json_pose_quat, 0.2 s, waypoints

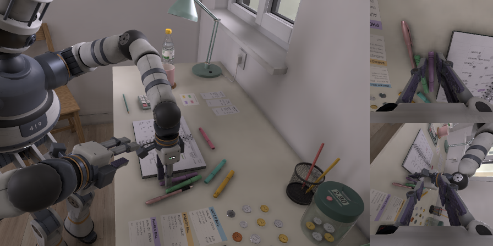R 513 -25 222, -13 88 -45, 10 47 88, 36. L 533 113 30, 0 0 -100, -82 58 0, 22. Camera 847 -333 635, -41 70 -59, 85 53 4
{"right": {"position": [0.513, -0.025, 0.222], "rotation": [0.081, -0.011, -0.852, -0.516], "gripper": 0.036}, "left": {"position": [0.533, 0.113, 0.030], "rotation": [0.002, 0.461, -0.888, -0.001], "gripper": 0.022}}

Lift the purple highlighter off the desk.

{"left": {"position": [0.534, 0.113, 0.019], "rotation": [0.001, 0.461, -0.888, 0.000]}}
